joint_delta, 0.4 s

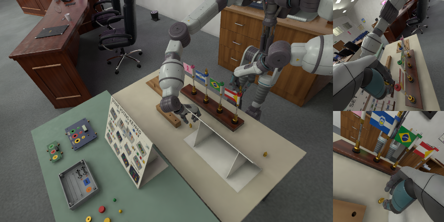R joints 79 11 -100 54 114 -89 -126, 646 11 77, 0 0 -100, -97 26 0, 25, tips 21 35 153, 33 81 155, 9 81 154. L joints 79 76 -83 135 79 -48 -1, 444 193 324, 1 -1 -100, -50 87 -1, 2, tips 21 -46 152, 33 -66 154, 9 -71 154. Torso joints 566. Base. Camera 1125 620 1017, -32 -60 -73, -79 60 -14

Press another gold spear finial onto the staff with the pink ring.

R471481501452478510472499t500500500m500500500 L482495492514459510529498t498491497i499502499m500508496 B500500500
